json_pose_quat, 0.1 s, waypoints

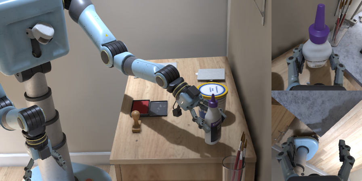R 514 -241 -22, -2 0 -100, 0 -100 0, 104. L 836 227 96, 87 5 -50, 6 -100 0, 61. Camera 1514 -591 807, -70 53 -47, 64 76 -9
{"right": {"position": [0.514, -0.241, -0.022], "rotation": [0.002, 1.000, 0.000, -0.009], "gripper": 0.104}, "left": {"position": [0.836, 0.227, 0.096], "rotation": [0.015, -0.865, -0.025, -0.501], "gripper": 0.061}}

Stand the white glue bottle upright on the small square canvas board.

{"right": {"position": [0.513, -0.241, -0.022]}, "left": {"position": [0.834, 0.234, 0.105], "rotation": [0.017, -0.864, -0.024, -0.502], "gripper": 0.052}}
